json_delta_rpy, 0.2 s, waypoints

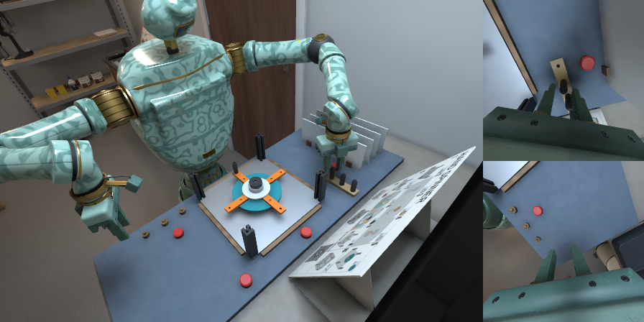R 422 -373 999, 0 0 -100, 94 -35 0, 30. L 567 230 881, 0 0 -100, 51 86 0, 30. Base. Camera 893 -313 1452, -65 40 -65, 62 78 -13

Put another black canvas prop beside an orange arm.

{"right": {"position": {"x": 0.0, "y": 0.1, "z": 0.1}}, "left": {"position": {"x": 0.5, "y": -0.1, "z": -18.6}, "rotation": {"roll": 0.0, "pitch": -0.1, "yaw": 0.0}}}
